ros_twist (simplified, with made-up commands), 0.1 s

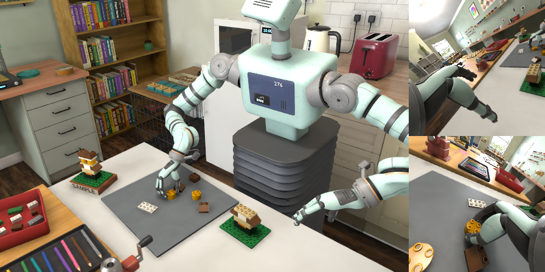R 487 -151 26, 12 29 -95, 93 -38 0, 27, tips 13 18 104, 18 58 105, 3 58 105. L 465 357 200, 10 -39 -91, -82 48 -30, 81, tips 13 10 103, 18 -89 104, 3 -90 105. Base. Camera 1036 581 739, -62 -62 -48, -69 72 -5

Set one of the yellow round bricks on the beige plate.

right_twist: {linear: {x: 0.000, y: 0.000, z: 0.000}, angular: {x: 0.00, y: 0.00, z: 0.00}}
right_gripper: {position: 0.012}
right_thumb: {thumb_x: 0.003, thumb_y: 0.009, thumb_z: 0.000}
right_index: {index_x: 0.002, index_y: -0.024, index_z: 0.000}
right_middle: {middle_x: -0.001, middle_y: -0.024, middle_z: -0.008}
left_twist: {linear: {x: 0.000, y: 0.000, z: 0.000}, angular: {x: 0.00, y: 0.00, z: 0.00}}
left_gripper: {position: 0.081}
left_thumb: {thumb_x: 0.000, thumb_y: 0.000, thumb_z: 0.000}
left_index: {index_x: 0.000, index_y: 0.000, index_z: 0.000}
left_middle: {middle_x: 0.000, middle_y: 0.000, middle_z: 0.000}
cmd_vel: {linear: {x: 0.000, y: 0.000}, angular: {z: 0.00}}
